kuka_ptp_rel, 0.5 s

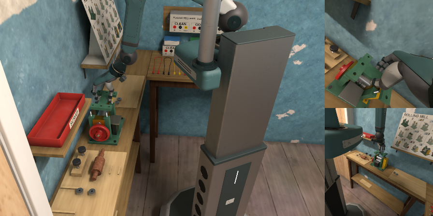R joints -64 53 117 -28 3, 267 467 192, -2 3 -100, 47 88 2, 29, tips 15 24 124, 23 68 125, 7 68 125. Torso joints 935. Base. Camera -790 652 890, 74 -33 -58, -39 -92 2

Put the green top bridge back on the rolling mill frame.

PTP_REL {A1 -0.83, A2 1.88, A3 -3.21, A4 2.37, A5 0.19}
GRIP(14.4)
